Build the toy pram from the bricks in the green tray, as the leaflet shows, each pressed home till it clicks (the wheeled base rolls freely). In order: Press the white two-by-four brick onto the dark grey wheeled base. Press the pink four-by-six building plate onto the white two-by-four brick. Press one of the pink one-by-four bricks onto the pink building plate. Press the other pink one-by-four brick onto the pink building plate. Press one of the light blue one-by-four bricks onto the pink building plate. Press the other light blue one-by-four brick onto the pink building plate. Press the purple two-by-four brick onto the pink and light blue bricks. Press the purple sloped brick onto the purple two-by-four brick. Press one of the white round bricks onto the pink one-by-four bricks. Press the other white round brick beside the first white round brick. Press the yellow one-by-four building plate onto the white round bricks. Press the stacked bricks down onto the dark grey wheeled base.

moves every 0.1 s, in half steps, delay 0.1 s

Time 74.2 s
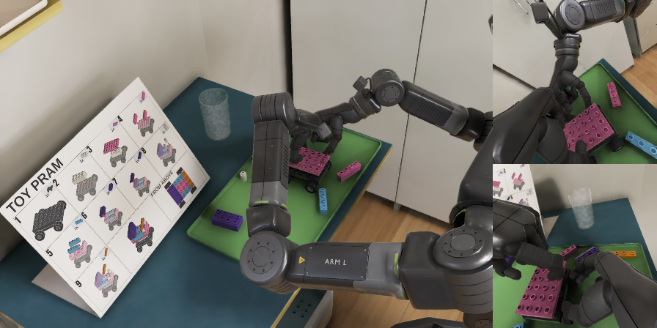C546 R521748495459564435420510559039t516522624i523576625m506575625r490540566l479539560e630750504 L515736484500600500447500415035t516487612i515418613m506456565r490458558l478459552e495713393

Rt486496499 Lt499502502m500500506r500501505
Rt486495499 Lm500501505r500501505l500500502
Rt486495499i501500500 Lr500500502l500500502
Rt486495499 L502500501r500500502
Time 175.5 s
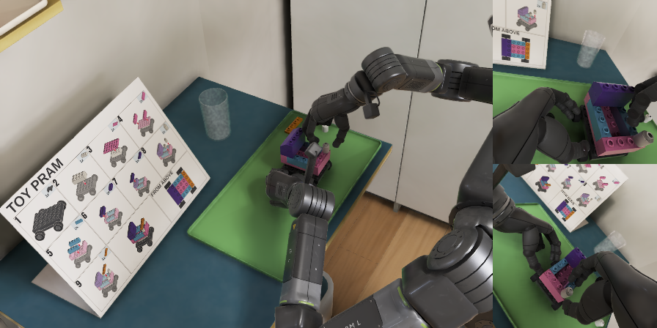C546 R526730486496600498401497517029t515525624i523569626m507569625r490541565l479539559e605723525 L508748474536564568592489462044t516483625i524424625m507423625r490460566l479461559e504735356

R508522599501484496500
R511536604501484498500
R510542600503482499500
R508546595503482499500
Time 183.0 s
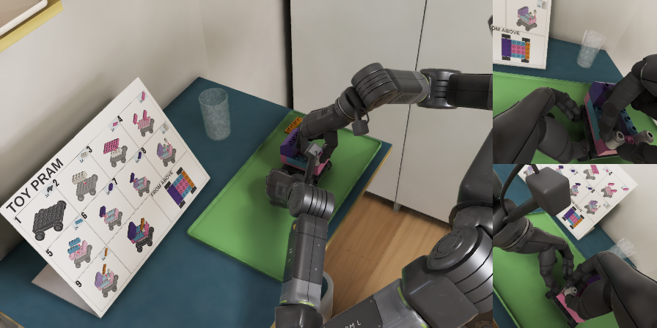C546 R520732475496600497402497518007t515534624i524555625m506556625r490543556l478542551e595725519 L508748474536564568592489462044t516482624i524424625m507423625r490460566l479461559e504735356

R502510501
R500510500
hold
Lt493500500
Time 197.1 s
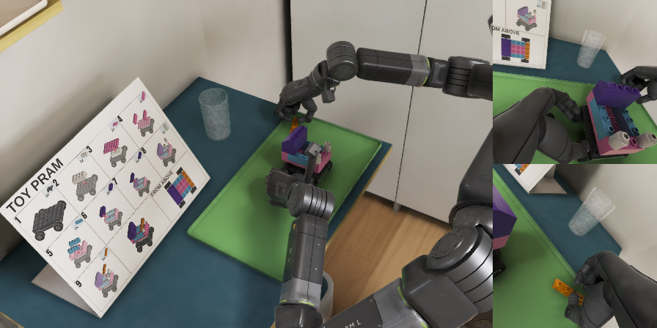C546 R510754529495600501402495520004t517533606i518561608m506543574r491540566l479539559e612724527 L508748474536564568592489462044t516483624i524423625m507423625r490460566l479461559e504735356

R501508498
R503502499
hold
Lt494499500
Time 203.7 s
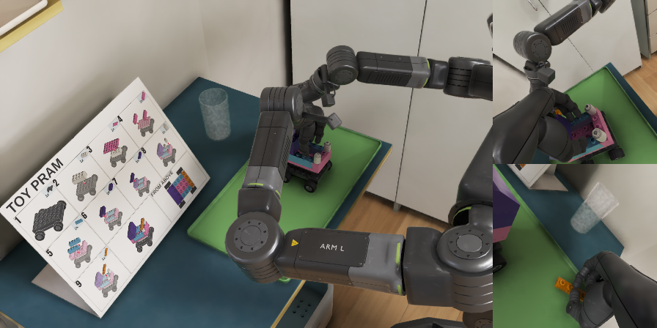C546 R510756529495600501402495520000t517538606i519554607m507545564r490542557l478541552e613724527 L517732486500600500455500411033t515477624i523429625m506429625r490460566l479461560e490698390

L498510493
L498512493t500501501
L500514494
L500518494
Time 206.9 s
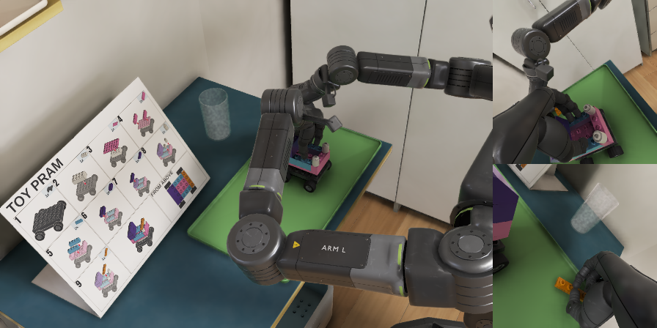C546 R510756529495600501402495520000t517538606i519554607m507544565r490542558l479541553e613724527 L517733485498600499455499411034t515478624i523429625m506430624r490460566l479461560e490699390

L498536493t500499500m501497502
L496528492497500497500r500499500e499508491
L496518492499500496500m500496502
L496510492499500496500m500496503r499499500
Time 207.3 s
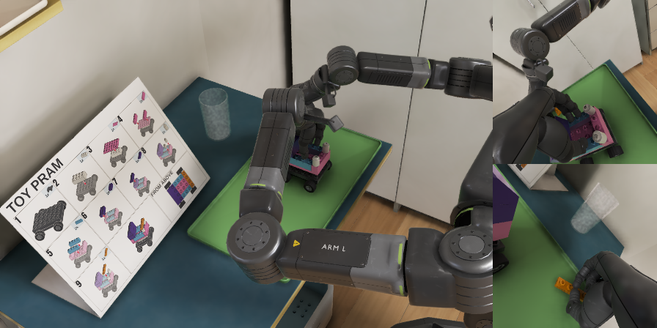C546 R510757529495600501402495520000t517538606i519554607m507544565r490542558l479541553e613724527 L517733485498600499455498411034t515478624i523429625m507430624r491460566l479461560e490698391

L498502493501500496500t500499501
L500498494
L501496496m500497502
Lt500501500
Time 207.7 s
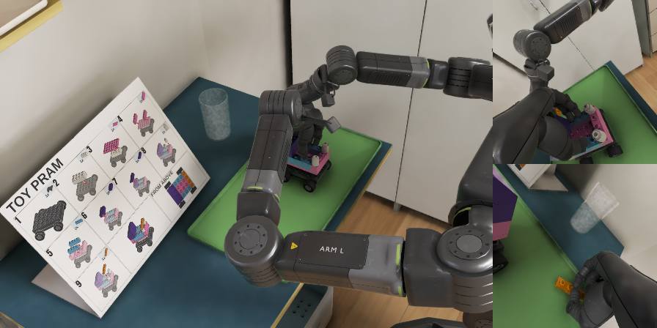C546 R510756529495600501402495520000t517538606i519554607m507544565r490542558l479541553e613724527 L516733485499600500455500411034t515477625i523429625m506428626r490459566l479461560e490699389

Lr500501500
L501498496m500499500
hold
Lm500499499
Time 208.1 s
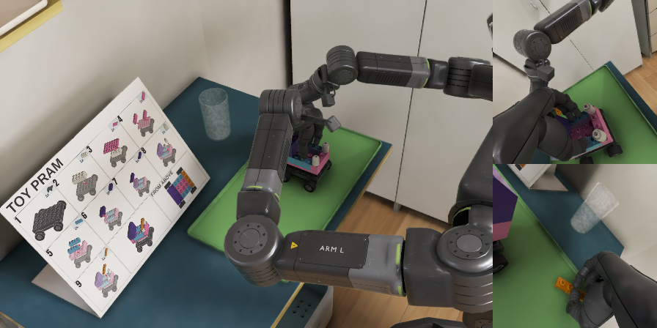C546 R510756529495600501402495520000t517538606i519554607m507544565r490542558l479541553e613724527 L516733484500600500455500411035t515478625i523429625m506427627r490460566l479461560e490699389

Lm500501499
L501490498t500504500i500495500m500497499
L503474499t500505500
L503464499501494496500
L501464496504482489500
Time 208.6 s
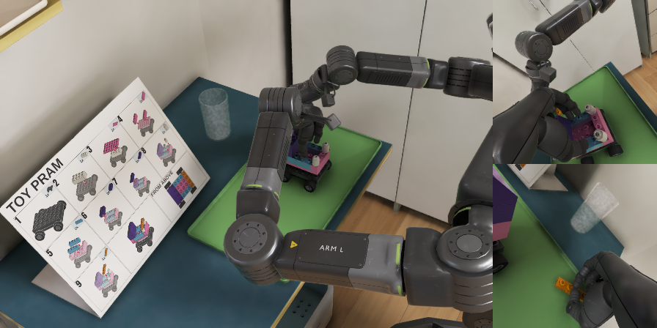C546 R510756529495600501402495520000t517538606i519554607m507544565r490542558l479541553e613724527 L516730485500600500455500411041t515481625i523425625m506425626r490460566l479461560e489697389

L498470493504472482500
L496474492504470480500
L497476491506470481500
L494480487505472483500
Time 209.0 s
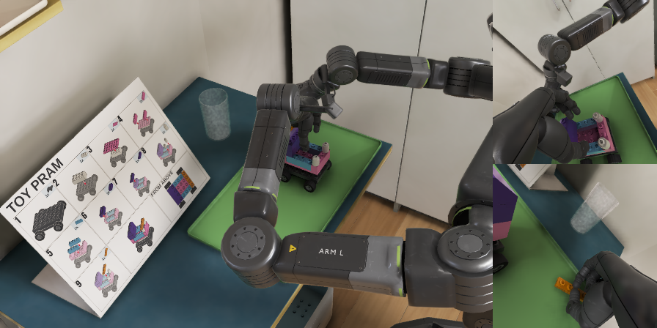C546 R510756529495600501402495520000t517538606i519554607m507544565r490542558l479541553e613724527 L517724484510599503471506404044t515483625i523424625m506424626r490460566l479461560e488697386

L492482487504472482500
L488484484504470482500e494500467
L487488481504470482500e494502460
L486492477504470482500e496508459
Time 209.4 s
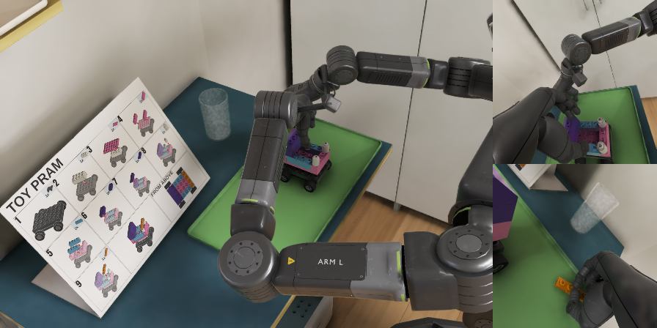C546 R510757529495600501402495520000t517538606i519554607m507544565r490542558l479541553e613724527 L515720482522597510494511401044t515483625i523424625m506424626r490460566l479461560e487698380

L485496474506472481500e499512458
L481498473505472483500
L482502471504470482500
L482506471504470482500
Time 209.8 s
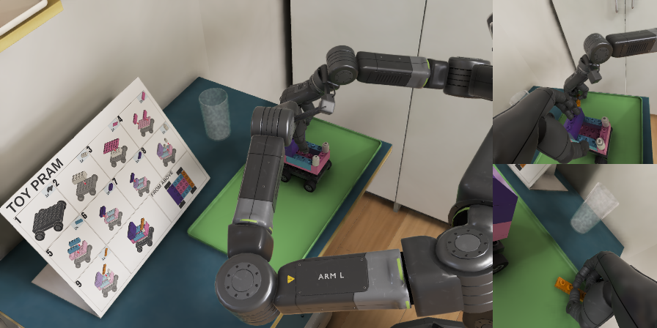C546 R510756529495600501402495520000t517538606i519554607m507544565r490542558l479541553e613724527 L512719478532593519517514402044t515483625i523424625m506424626r490460566l479461560e486699370

L484512472504472482500
L485518474506472481500
L486524477506470481500
L487530481504470482500
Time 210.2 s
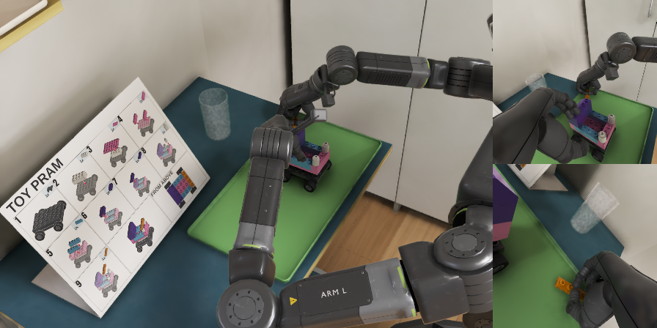C546 R510756529495600501402495520000t517538606i519554607m507544565r490542558l479541553e613724527 L508722472539587530540513409044t515483625i523424625m506424626r490460566l479461560e488703360

L490532486504472482500
L494536492504472482500
L495540494504470482500
L498540499505470483500
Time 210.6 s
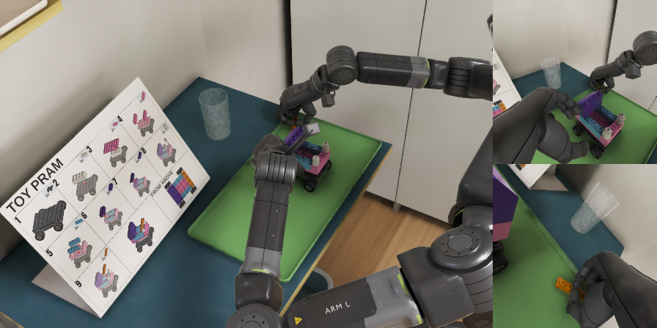C546 R510756529495600501402495520000t517538606i519554607m507544565r490542558l479541553e613724527 L506729470543581541560508420044t515483625i523424625m506424626r490460566l479461560e490710354

L501540503505470483500
L505538506504472482500
L508536509504472482500
L509534511504470482500e520542510
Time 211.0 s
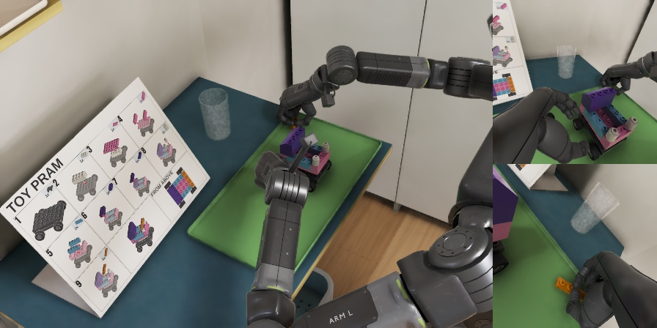C546 R510756529495600501402495520000t517538606i519554607m507544565r490542558l479541553e613724527 L506737471543573553576502436044t515483625i523424625m506424626r490460566l479461560e494719352

L511530512504470482500
L512526514505470483500
L511518512504476487500
L506508506502488492500
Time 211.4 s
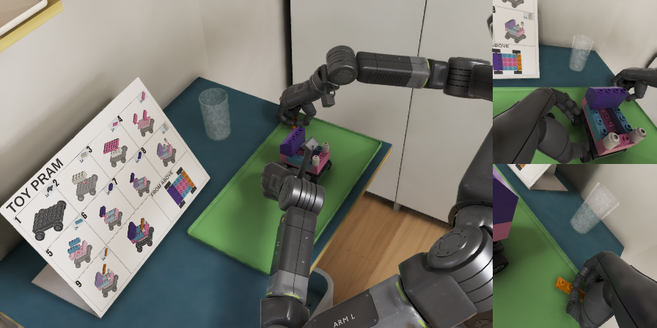C546 R510756529495600501402495520000t517538606i519554607m507544565r490542558l479541553e613724527 L507744474539566564588492454044t515483625i523424625m506424626r490460566l479461560e499728355

hold
hold
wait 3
L503500499
hold
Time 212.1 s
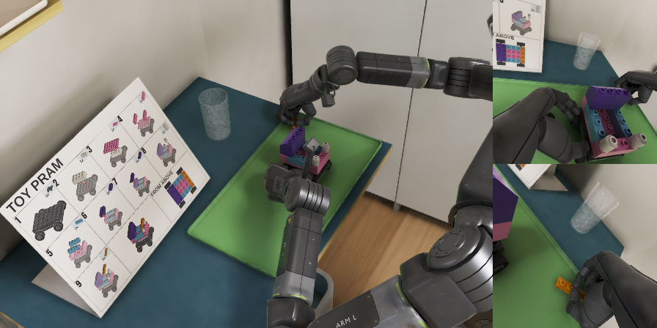C546 R510756529495600501402495520000t517538606i519554607m507544565r490542558l479541553e613724527 L508745475538564567590490458044t515483625i523424625m506424626r490460566l479461560e501731356

hold
hold
R501472496500504500500 L501500498
R502442494500508500500 L501504498
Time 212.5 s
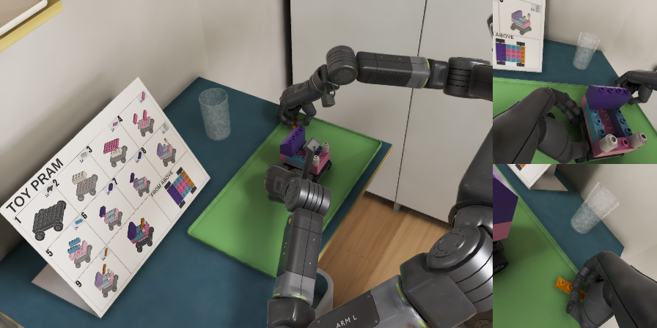C546 R510756529496600501402495520000t517538606i519554607m507544565r490542558l479541553e613724527 L508745475538564567590490458044t515483625i523424625m506424626r490460566l479461560e501731356

R504416487500512500500 L501506498
R508402475500514500500 L501506498
R513400458500514500500m500500501 L501510498
R516406442500514500500t501503499i501497498 L501514498
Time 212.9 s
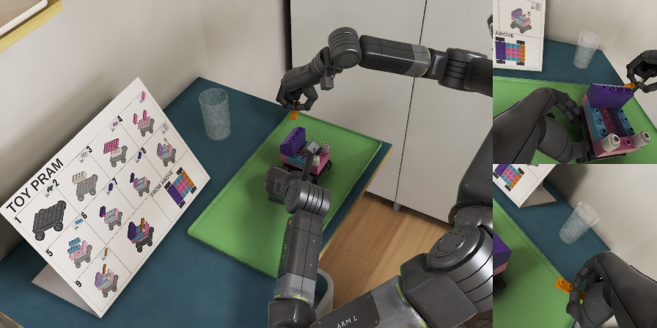C546 R511738525495600502404495529000t517538606i519554607m507544565r490542558l479541553e610719529 L508747475538564567590490458043t515483625i523424625m507425625r490460566l479461560e501731356

R521420429500514500500t501504499i501496498m500500499r500501499l500500499 L501512498
R524434419500516500500t501505498r500501498 L502508501498502499500m500496501
R528450406500516500500i501495497m500500498l500501499 Lm500499500
R528466400500514500500t501506497i501494497l500501499
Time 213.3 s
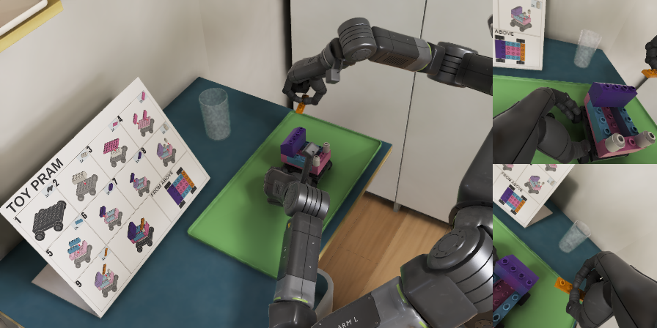C546 R515722509495600502408494540000t518538606i519554607m507544564r490543557l478541552e604715529 L508748475538564567590490458044t517483625i524424625m506423625r490460566l479461560e502732356

R529486396498514499500m500501499e454488485 Lt497500499
R530502398497514501500e461472492
R527526414500516500500e470472497 Lt496500499
R521544435500514500500e477480495
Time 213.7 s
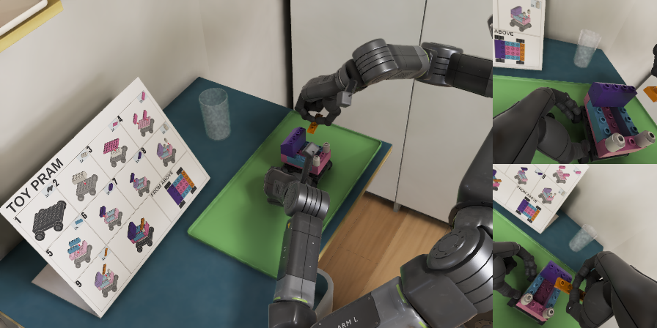C546 R521721488494600503413493549000t517538606i519554607m507545563r490543556l478542551e594712526 L508748475538564567590490458044t517483624i524424625m506423625r490460566l479461560e502732356

R512546462498510499500e490486499
R504536487498508499500e500486506 Lt495499500
R503520499e505490506 Lm500501500
Li499499500
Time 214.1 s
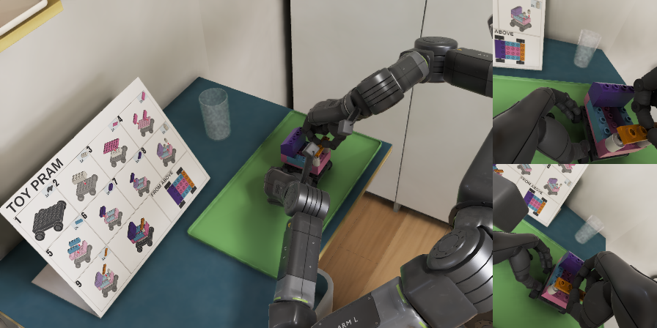C546 R523730481494600503417493556000t517538606i519554607m507545563r490543556l478542551e592708526 L508748475538564567590490458044t516483624i524424625m506423625r490460566l479461560e502732356

hold
R500498500 Lt495500500
hold
Lt494500501
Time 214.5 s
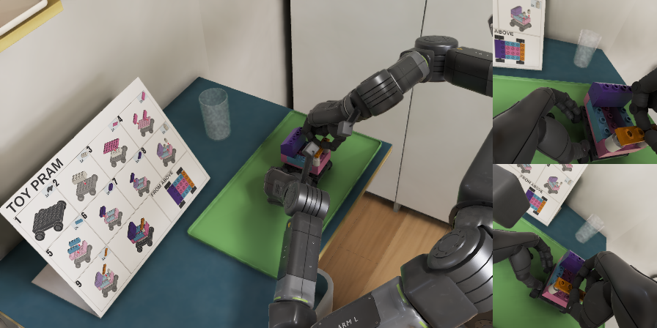C546 R523730481494600503417494556000t517538606i519554607m507545563r490543556l478542551e592708526 L508748475538564567590490458044t516483624i524424625m506423625r490460566l479461560e502731356

R502498501501502498500
R502498501501508490500e482476498 Lt494500500
R502500501500510485500e475464498 Li500500501
R500502500501506490500e485470501 Lt493501499
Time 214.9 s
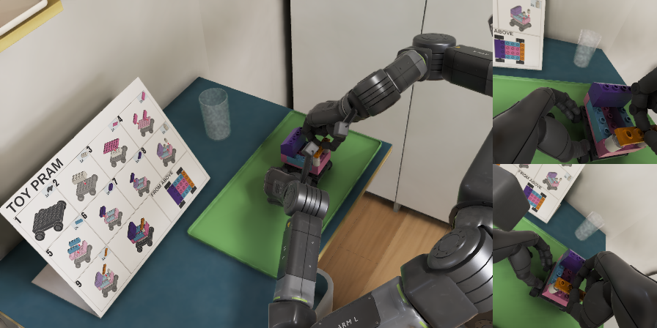C546 R523730481499600503419497559000t517538606i519554607m507545563r490543556l478542551e590706526 L508748475539564566590489457043t516482625i523423625m506424625r490460566l479461560e502731356

R502506501e497482503
R502504501e501484504
R502504501e503486505 L504506499
R502502501e501486504
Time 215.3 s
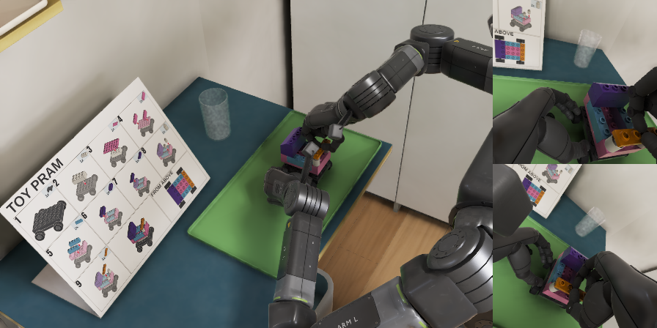C546 R523731481502600504420500560000t517538606i519554607m507545563r490543556l478542551e589701526 L508748475538564567590490458043t516482625i524424626m506424625r490460566l479461560e502732356

R502502501e503488505 Lt493501499i500500499
Re501494503
Lt492501499
Lm500499500
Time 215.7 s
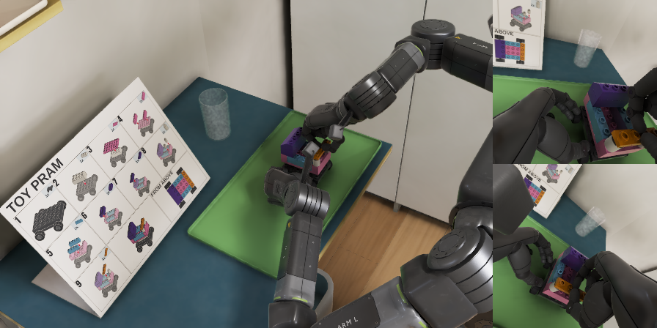C546 R523732481502600503420499560000t517538606i519554607m507545563r490543556l478542551e589698527 L508748475538564567590490458044t516483624i524424625m506424625r490460566l479461560e502732356

hold
hold
R500506500
R500510500
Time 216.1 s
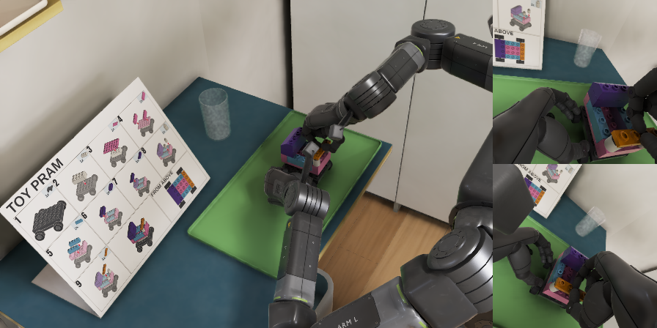C546 R523732481502600503420499560000t517538606i519554607m507545563r490543556l478542551e589698527 L508748475539564567590489458044t516483624i524424625m506424625r490460566l479461560e502732356

R500512500
R500512500 Lt491500500
Lm501500500
Lt491501500
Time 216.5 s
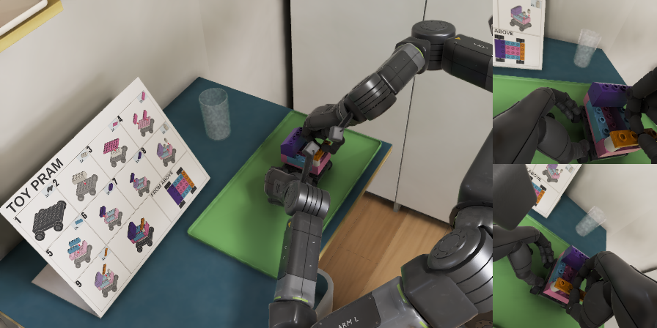C546 R523733481501600504420499560000t518538606i519553607m507545563r490543556l478542551e589699527 L508748475539564567590490458043t516482624i524424625m506423625r490460566l479461560e502732356

R500506500
R500502500
R500500500 Lt491502499
R500498500 Lt491503499
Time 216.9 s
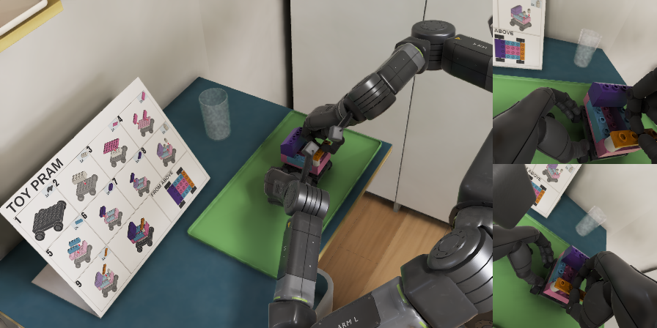C546 R523733481502600503420499560000t517538606i519553607m507545563r490543556l478542551e589699527 L508748475539564566590489458043t516482625i524424625m507423625r490460566l479461560e502732356

hold
Lm500500501
Lt490503500
Lm500500501
Lt490502499
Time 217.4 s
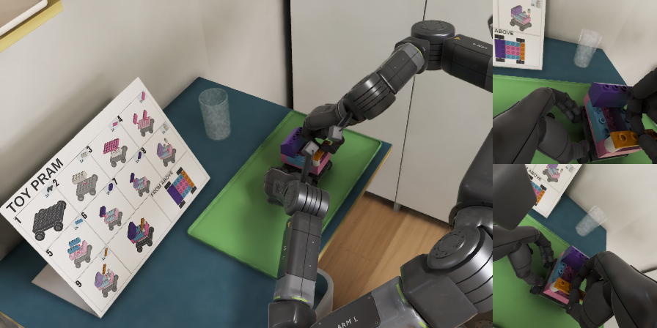C546 R523732481502600503420500560000t518538606i519553607m507545563r490543556l478542551e589699527 L508748475539564567590489458044t516483624i524424625m506424625r490460566l479461560e502732356

hold
hold
Lt490502499
hold
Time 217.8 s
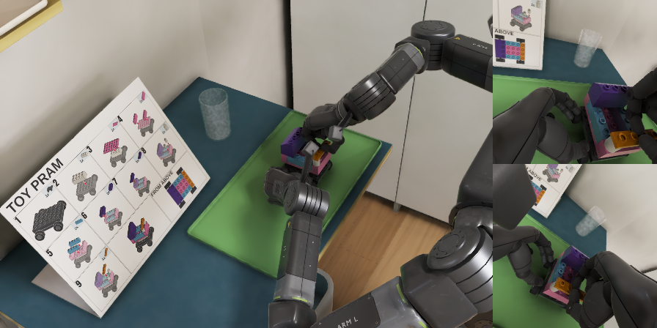C546 R523732481502600503420499560000t518538606i519553607m507545563r490543556l478542551e589699527 L508748475539564567590489458044t515483624i524424625m506424625r490460566l479461560e502732356

Rt502507496i501496497
Lm500499500
hold
R501500498t501504498i500498499
